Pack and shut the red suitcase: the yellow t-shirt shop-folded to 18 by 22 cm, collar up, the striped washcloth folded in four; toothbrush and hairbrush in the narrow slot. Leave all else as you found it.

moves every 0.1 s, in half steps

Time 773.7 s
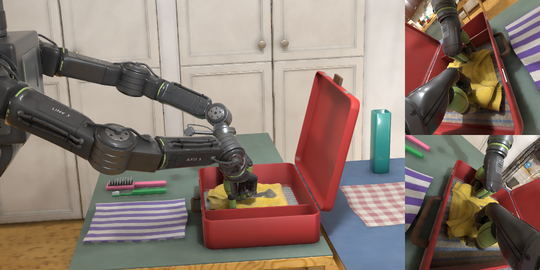C517 R513672633500600500528500596000t514521625i520535572m505536572r491533567l480534563e446608571 L511672663500600500460500592001t514481625i520465572m506464572r491467567l480466563e440599717

hold
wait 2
L495498497
R496498501 L493498493
L496496491
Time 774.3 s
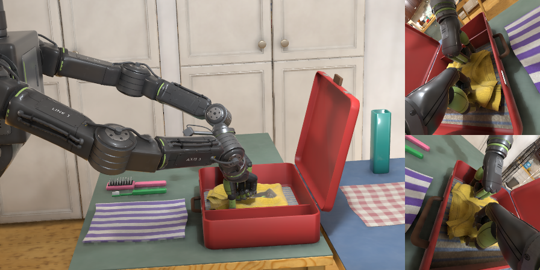C517 R513672634500600500528500596000t514521625i520535572m505536572r491533567l480534563e446608571 L510672662500600500461500592000t514479625i520465572m506464572r491467567l480466563e440599717

R498498502 L496496491e506494491
L495498493
R498496502 L493498493
L494496491
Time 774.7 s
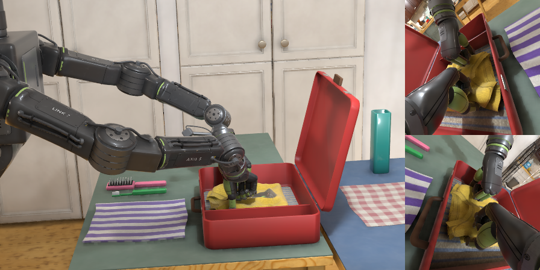C517 R513672634500600500528500596000t514521625i520535572m505536572r491533567l480534563e446608571 L510673660500600500461500592000t514479625i520465572m506464572r491467567l480466563e440598716

R495498503 L496496491
hold
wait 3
R498496500
L496496501
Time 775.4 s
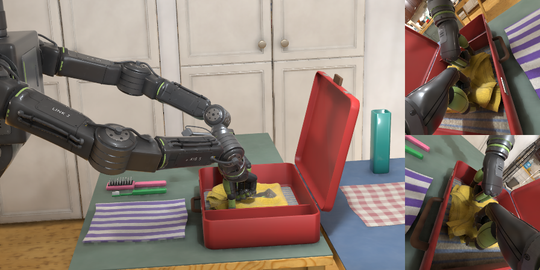C517 R513672634500600500528500596000t514521625i520535572m505536572r491533567l480534563e446608571 L510672659500600500461500592000t514479625i520465572m506464572r491467567l480466563e441597716

R499494496 L497494505
R498490491 L498490512
R498488489 L497488514
R498486489 L495486513
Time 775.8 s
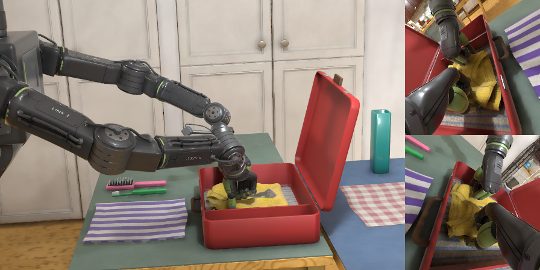C517 R513671633500600500528500596000t514521625i520535572m505536572r491533567l480534563e446607570 L510671661500600500460500592000t514479625i520465572m506464572r491467567l480466563e440597718

R497480493 L496480509
R499476496 L497476505
R499474496 L497474504
R497472495 L498472502
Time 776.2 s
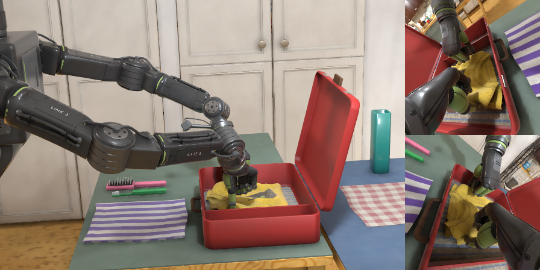C517 R513666632500600500529500596000t514521625i520535572m505536572r491533567l480534563e446606567 L509667663501600500460500592000t514479625i520465572m506464572r491467567l480466563e440594721

R496472497 L498472502
R496474497 L495474503
R499474496 L497474505
R499474494 L496474507
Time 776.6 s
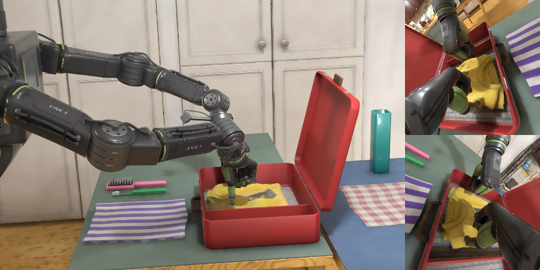C517 R513661631500600500529500596000t514521624i520535572m505536572r491533567l480534563e447604565 L509661664500600500460500592000t514479625i520465572m506464572r491467567l480466563e440591723

R497474493 L496474507
R497474493 L496474509
R497474495 L496474509e503484505
R497476495 L496474507e501480506
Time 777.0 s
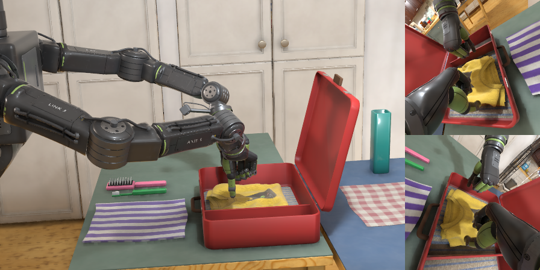C517 R513656630500600500529500596000t514521624i520535572m505536572r491533567l480534563e447601563 L509656666500600500460500592000t514479625i520465572m506464572r491467567l480466563e439588726

R497476493 L496474507
R497476493 L498476510
R499474494 L498474508
R499476496 L496476507
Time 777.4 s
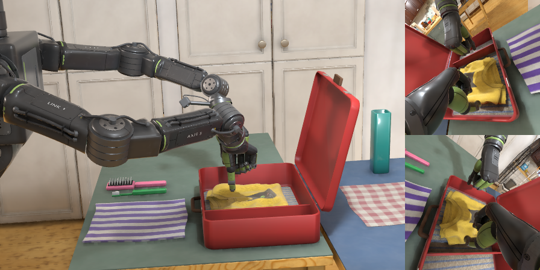C517 R513651628500600500529500596000t514521624i520535572m505536572r491533567l480534563e447600561 L509651667500600500460500592000t514479625i520465572m506464572r491467567l480466563e439585728

R498484498
L498494502
hold
hold
R496496499 Lt496525500
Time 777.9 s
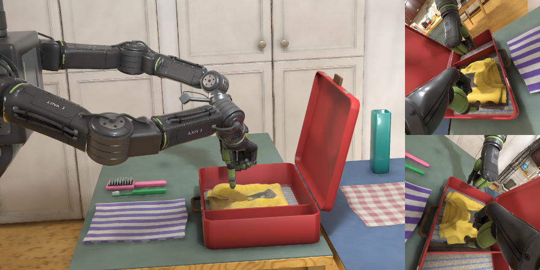C517 R513649628500600500529500596000t514521624i520535572m505536572r491533567l480534563e447599561 L509650668500600500460500592000t514479625i520465572m506464572r491467567l480466563e439584729

hold
Lt496525498
Lt497515497
hold
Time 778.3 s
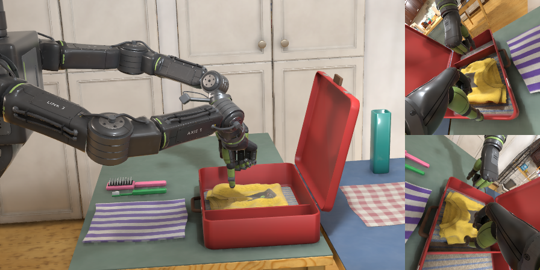C517 R513649628500600500529500596000t514521624i520535572m505536572r491533567l480534563e447599560 L509650668500600500460500592027t509507624i520465572m506464572r491467567l480466563e439584729

hold
R498498500
hold
hold
Rt496477501
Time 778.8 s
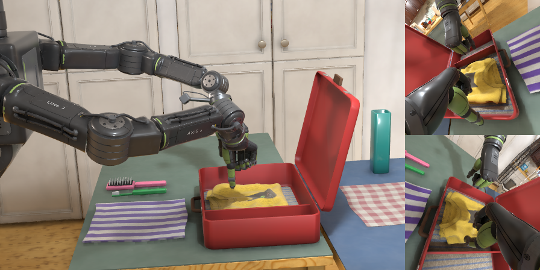C517 R513649628500600500529500596000t514520625i520535572m505536572r491533567l480534563e447599561 L509650668500600500460500592032t508512622i520465572m506464572r491467567l480466563e439584729

Rt495475500
Rt495475498
Rt497485496
hold
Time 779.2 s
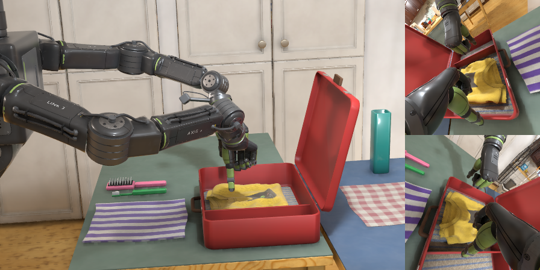C517 R513649628500600500529500596029t509492623i520535572m505536572r491533567l480534563e447599561 L509650668500600500460500592032t508512622i520465572m506464572r491467567l480466563e439584729

hold
hold
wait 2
R497504504500498500500 L493504496500502500500
R496510507500496500500 L489510492500504500500
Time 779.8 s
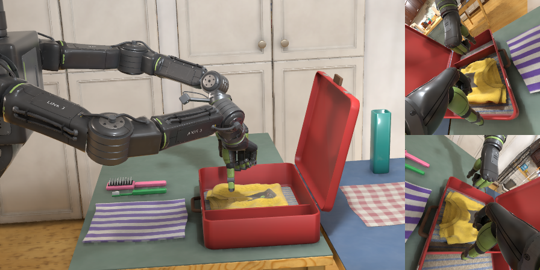C517 R513650628500600500528500596031t508489622i520535572m505536572r491533567l480534563e447599561 L509650668500600500461500592032t508512622i520465572m506464572r491467567l480466563e439584729

R496512509500496500500 L488512489500504500500
R496512507500496500500 L488510489500504500500
R495512507500494500500e502500513 L488512489500504500500
R495512507 L488512489500504500500
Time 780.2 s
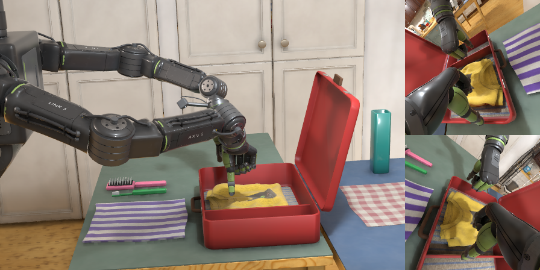C517 R513653630500600500524500597031t508489622i520535572m505536572r491533567l480534563e448600563 L507653666500600500464500593032t508512622i520465572m506464572r491467567l480466563e439586728

R496510507500496498500 L488512489500506500500
R496512509500494500500 L488512487
R496512509500494500500 L488510487500504500500
R495512507500496500500 L488510489500504500500
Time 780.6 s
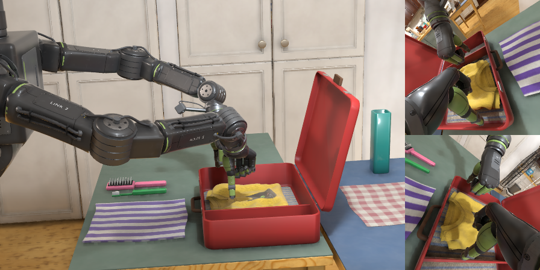C517 R512656632500600500521500598031t508489622i520535572m505536572r491533567l480534563e448601566 L505656663500600500467500594032t508512622i520465572m506464572r491467567l480466563e439588727

R495512507500496500500 L488512489500504500500
R496512507500496500500 L490512490500504500500
R497514505 L493514495
R498518502 L496518499
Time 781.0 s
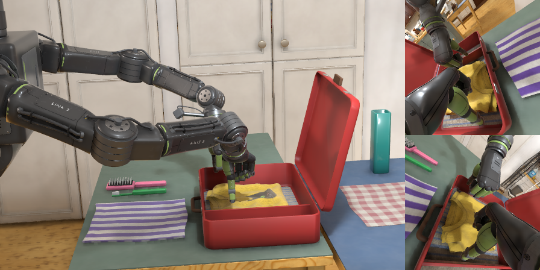C517 R512659633500600500518500598031t508489622i520535572m505536572r491533567l480534563e448602568 L503659661500600500470500595032t508512622i520465572m506464572r491467567l480466563e439590726

R496520499 L498520500
R496518499 L498520500
R498518500 L498518500
R498520500 L498518500
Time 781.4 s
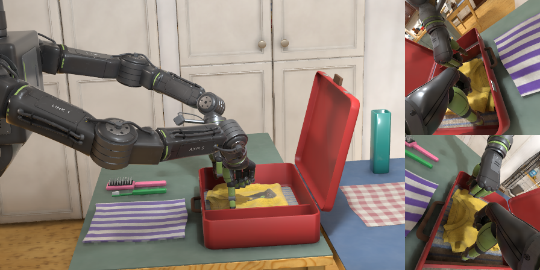C517 R512664633499600500518500598031t508489622i520535572m505536572r491533567l480534563e448604570 L503664661500600500469500595032t508512622i520465572m506464572r491467567l480466563e439593725

R498518500500500498500 L496520499
R498518500 L496520501
R498520500 L498518502
R496520499 L498520500
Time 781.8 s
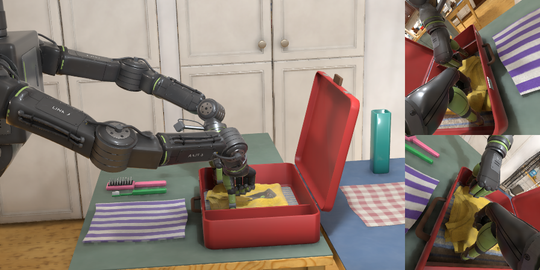C517 R512669633500600500518500598031t508489622i520535572m505536572r491533567l480534563e447607572 L503669662500600500469500595032t508512622i520465572m506464572r491467567l480466563e438596723

R496518499 L498520500e505508485
R498516500 L498518500
R498510500 L498508500
hold
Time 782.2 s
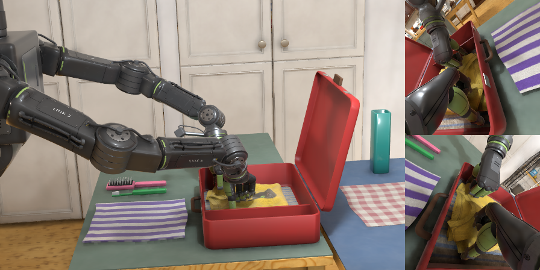C517 R512673633500600500518500598031t508489622i520535572m505536572r491533567l480534563e446608573 L503673661500600500469500595032t508512622i520465572m506464572r491467567l480466563e438598722

L498498500
hold
hold
Rt502510502
Rt505523503
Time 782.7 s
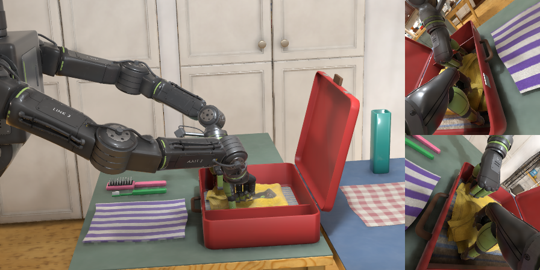C517 R512673633500600500518500598031t508489622i520535572m505536572r491533567l480534563e446608573 L503673661500600500469500595032t508512622i520465572m506464572r491467567l480466563e438598722

Rt505533504
Rt504528503
Rt500532499
Rt498532496
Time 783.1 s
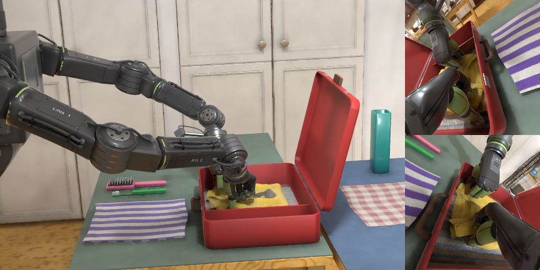C517 R512672633500600500518500598002t513518627i520535572m505536572r491533567l480534563e447608573 L503673661500600500469500595032t508512622i520465572m506464572r491467567l480466563e438598722

Rt498528495
Rt500519495
Rt499508497
Rt497498499
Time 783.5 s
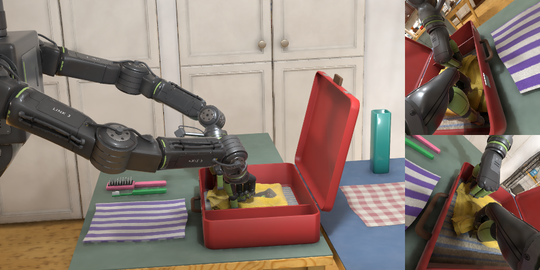C517 R512673633500600500518500598000t511540624i520538572m505538572r491533567l480534563e446608573 L503673661500600500469500595032t508512622i520465572m506464572r491467567l480466563e438598722

Rt497489500
Rt496486500
Rt496486499
Rt495492498
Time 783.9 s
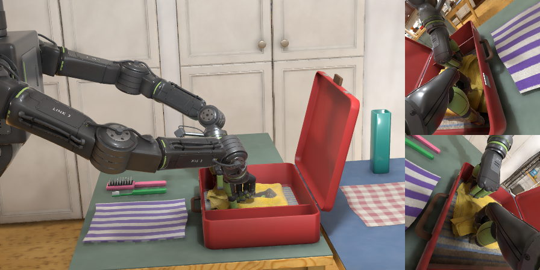C517 R512673633500600500518500598000t507528624i520535572m505536572r491533567l480534563e446608573 L503673661500600500469500595032t508512622i520465572m506464572r491467567l480466563e438598722

Lt504484502
Lt505473504
Lt505466504
Lt503471502
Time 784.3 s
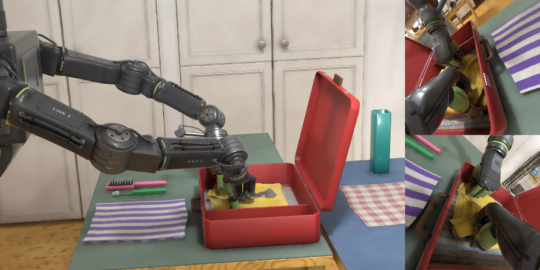C517 R512673633500600500518500598000t503524622i520535572m505536572r491533567l480533563e446608573 L503673662500600500469500595015t512495625i520465572m506464572r491467567l480466563e439597722

L496500499t498468498
Lt498469496
Lt498476495
Lt499485496
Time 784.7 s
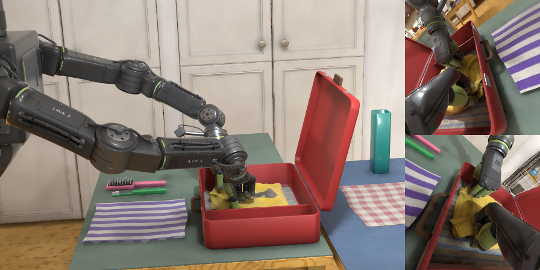C517 R512673633500600500518500598000t503524622i520535572m505536572r491533567l480533563e446608574 L503673662500600500469500595000t510464626i520462572m505463572r491467567l480466563e439597722

Lt498496498
Lt497505499
Lt497512500
Lt497514499
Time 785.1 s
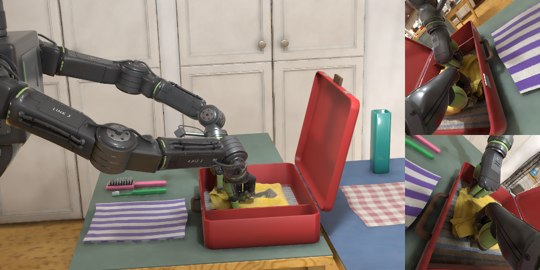C517 R512673633500600500518500598000t503524622i520535572m505536572r491533567l480533563e446608573 L503673661500600500469500595000t508466624i520464572m505464572r491467567l481466563e439597722

Lt497512499
Lt498504499
Lt499502499
hold
hold
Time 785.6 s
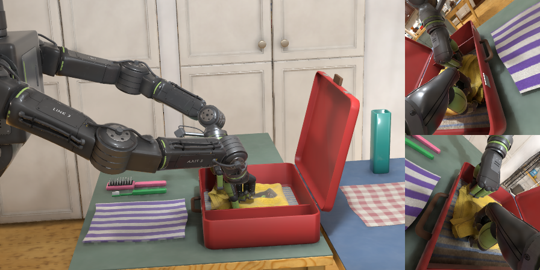C517 R512673633500600500518500598000t503524622i520535572m505536572r491533567l480533563e446608573 L503673661500600500469500595000t506476623i520465572m506464572r491467567l480466563e438598722

Lt500501500
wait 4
R498492489 L498494510
R500488482 L496488520
R499482485 L497482516
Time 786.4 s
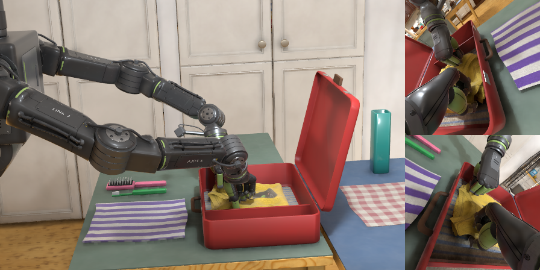C517 R512672631500600500518500598000t503524622i520535572m505536572r491533567l480533563e446608572 L503673664500600500469500595000t506477623i520465572m506464572r491467567l480466563e438597723

R497478495 L497478505
R496478497 L498476502
R496478497 L498476502
R498476498 L498478502
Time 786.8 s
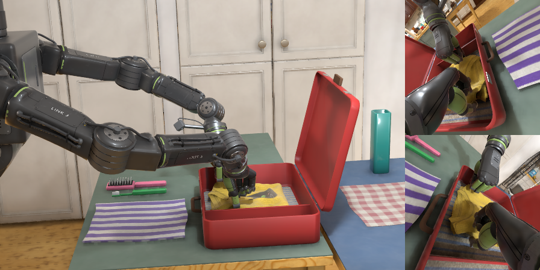C517 R512668630500600500518500598000t503524622i520535572m505536572r491533567l480533563e446606569 L503668665500600500469500595000t506477623i520465572m506464572r491467567l480466563e438595726

R498476498 L498478500
R498476498e507484495 L498476502
R496476497 L498476502
R493476495 L495476503
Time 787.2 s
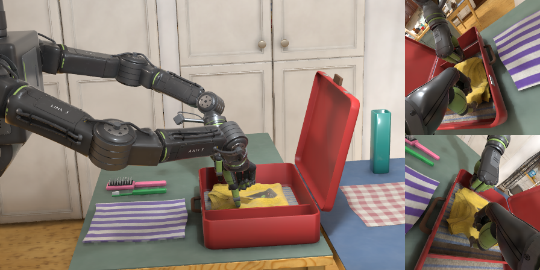C517 R512664630500600500518500598000t503524622i520535572m505536572r491533567l480533563e447604567 L503664665500600500469500595000t506477623i520465572m506464572r491467567l480466563e438592727

R491476492 L497474505
R489474492 L496474507
R490474490 L495476507
R489476492 L494476509
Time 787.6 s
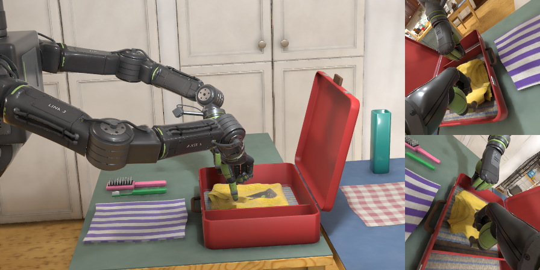C517 R511658628500600500518500598000t503524622i520535572m505536572r491533567l480533563e447602563 L502659666500600500469500595000t506477623i520465572m506464572r491467567l480466563e437590730

R489476492 L496474507
R489474492 L496474507e501484504
R492474490 L496476507e501482504
R492474490 L496476507
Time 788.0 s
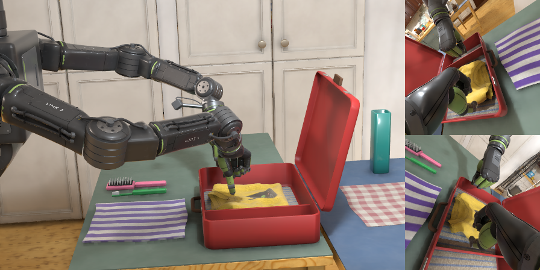C517 R509653626500600500518500598000t503524622i520535572m505536572r491533567l480533563e446600559 L502654668500600500469500595000t506477623i520465572m506464572r491467567l480466563e437586732

R489476492 L495476507
R490474490 L495474507
R490476490 L496474507
R491476492 L496474507
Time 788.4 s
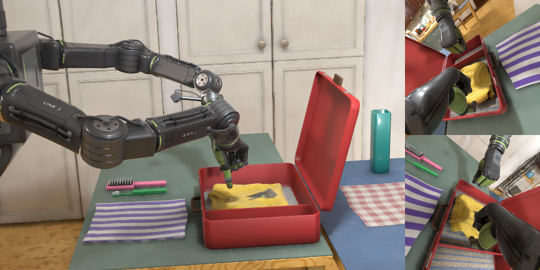C517 R508649625500600500518500598000t503524622i520535572m505536572r491533567l480533563e445599555 L502649670500600500469500595000t506477623i520465572m506464572r491467567l480466563e436584734

R491476492 L496474507
R489474492 L496476507
R489474492 L495476507
R492474490 L495474507
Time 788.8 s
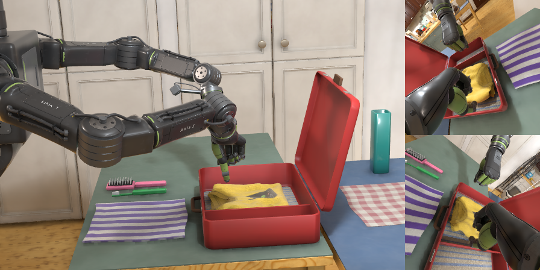C517 R506643623500600500519500598000t503524622i520535572m505536572r491533567l480533563e445597552 L501644671500600500469500595000t506477623i520465572m506464572r491467567l480466563e435581736

R491476492 L496476507
R493486495 L497486504500502500500
L498494502
R498498500
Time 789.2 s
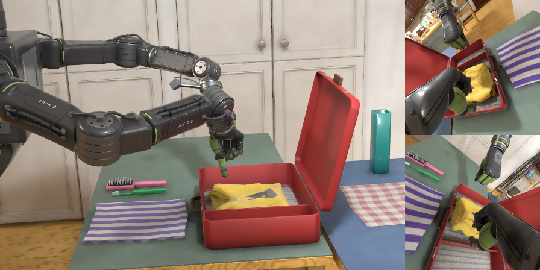C517 R505640621500600500519500598000t503524622i520535572m505536572r491533567l480533563e444596551 L501641673500600500470500595000t506477623i520465572m506464572r491467567l480466563e435580737

hold
Lt499518500
Lt501528501
Lt503524501
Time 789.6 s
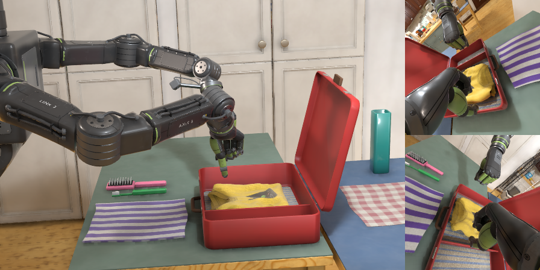C517 R505640621500600500519500598000t503524622i520535572m505536572r491533567l480533563e444596551 L501641673500600500470500595011t506491624i520465572m506464572r491467567l480466563e435580737

Lt503517500
Lt502511499
hold
hold
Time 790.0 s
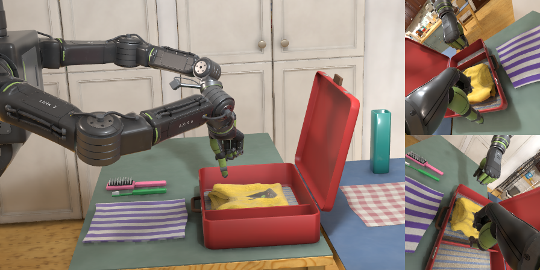C517 R505640621500600500518500598000t503524622i520535572m505536572r491533567l480533563e444596551 L501641673500600500470500595031t509511623i520465572m506464572r491467567l480466563e435580737

hold
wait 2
Rt502471501
Rt505473502
Rt506476502
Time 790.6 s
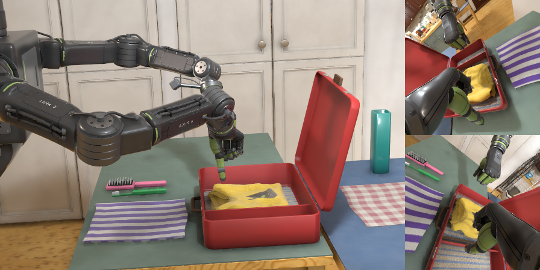C517 R505640621500600500518500598020t506501624i520535572m505536572r491533567l480533563e444596551 L501641673500600500470500595031t509511623i520465572m506464572r491467567l480466563e435580737

Rt504486499
Rt501490499
hold
Rt500497499
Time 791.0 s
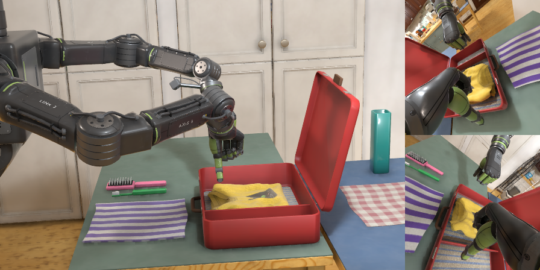C517 R505640621500600500518500598031t508489623i520535572m505536572r491533567l480533563e444596551 L501641673500600500470500595031t509511623i520465572m506464572r491467567l480466563e435580737

hold
hold
R505504505500500498500 L503502495500500498500
R512508511499500494500 L510508490501498496500
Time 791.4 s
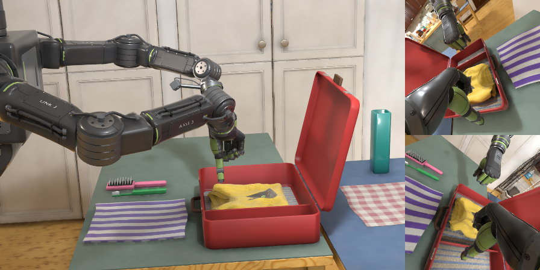C517 R506641622501600500518499598031t509489623i520535572m505536572r491533567l480533563e445596551 L502641672501600500470500595031t509511623i520465572m506464572r491467567l480466563e435580737

R516510513500500492500 L513512488501498496500
R516510513502502492500 L514512491501498496500
R516512513502502492500 L512510490501500494500
R516510513500500492500 L512508490501500494500
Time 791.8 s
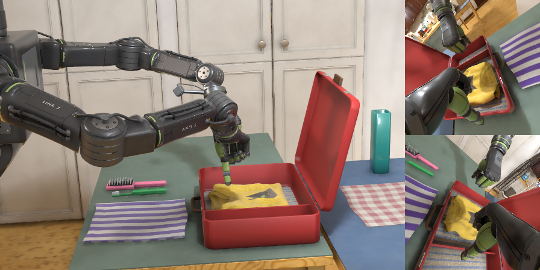C517 R510644625506600501519498598032t509489623i520535572m505536572r491533567l480533563e445597554 L505644670503600501469500595031t509511623i520465572m506464572r491467567l480466563e436582733

R516510513500500492500 L512508490499498496500
R516510513502502492500 L513510488499498496500
R516510513502502492500 L513512488501500496500
R514510513499500494500 L513510488501500496500
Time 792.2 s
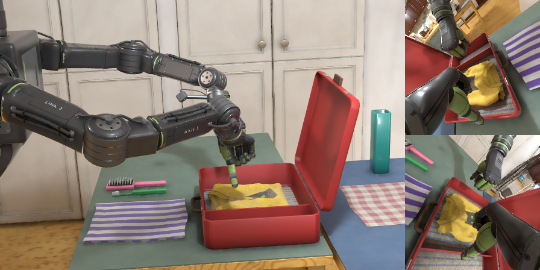C517 R515647628512599501519496598032t509489623i520535572m505536572r491533567l480533563e446599558 L509647667506600501468501595031t509511623i520465572m506464572r491467567l480466563e438584730

R514510513499500494500 L512510490499498494500
R516510513502502492500 L512510490e507502483
R516510513502502492500 L512510490501498496500e510500480
R514510513500502492500e507500518 L513508488501498494500e508508479
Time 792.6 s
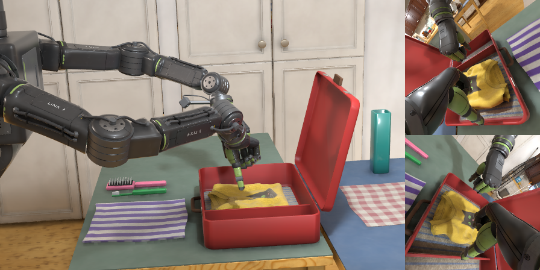C517 R518649631516599501520495598032t509489623i520535572m505536572r491533567l480533563e447600562 L512650665509600501467502595031t509511623i520465572m506464572r491467567l480466563e440585727

R514510513500502492500 L513510488
R516510513502500492500 L512510490501500496500
R516512511502500492500 L512510490501500494500
R514510513502502492500 L512510490499498494500
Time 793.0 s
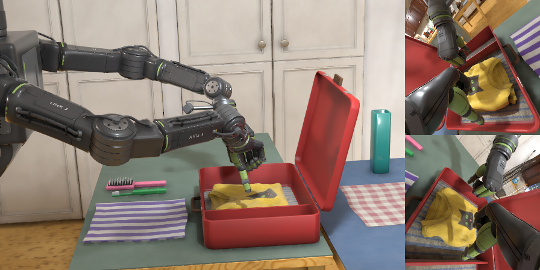C517 R522652634522598502520494598032t509489623i520535572m505536572r491533567l480533563e448601565 L515652663513599501467503594031t509511623i520465572m506464572r491467567l480466563e441587723

R507514507 L505514493
R500518502 L500518498
R498520500 L498520500
R498520500 L496520499
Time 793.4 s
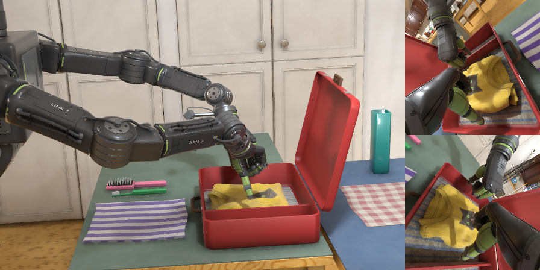C517 R524657635524597502521493598032t509489623i520535572m505536572r491533567l480533563e448603568 L516657662514599501467504594031t509511623i520465572m506464572r491467567l480466563e441590721

R498520500 L498520500
R498520500 L498520500
R498522500 L496522499
R496524499 L498524502
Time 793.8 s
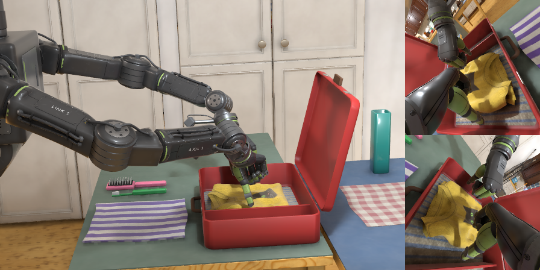C517 R524662634524597502521493598032t509489623i520535572m505536572r491533567l480533563e447605569 L517662662514599501467504594031t509511623i520465572m506464572r491467567l480466563e441593720

R496524501 L498526502
R496524499 L496526499
R498524500 L496524499
R498524500 L498524500
